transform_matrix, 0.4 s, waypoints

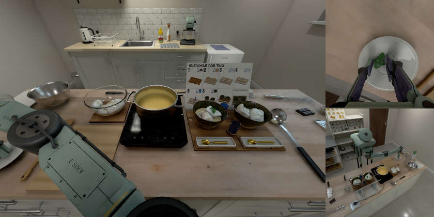R 477 644 28, 0 1 -100, 51 -86 -1, 34. Base. Head 0 40. Camera 241 -1 457, 77 0 -64, 0 -100 0
matrix: 0.860 0.511 -0.001 0.477 0.511 -0.860 0.006 0.644 0.002 -0.006 -1.000 0.028; gripper: 0.034
base: 0.000 0.000 0.000
head: -0.001 0.700

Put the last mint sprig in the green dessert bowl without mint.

matrix: 0.860 0.511 -0.002 0.477 0.511 -0.860 -0.003 0.644 -0.003 0.002 -1.000 0.025; gripper: 0.024
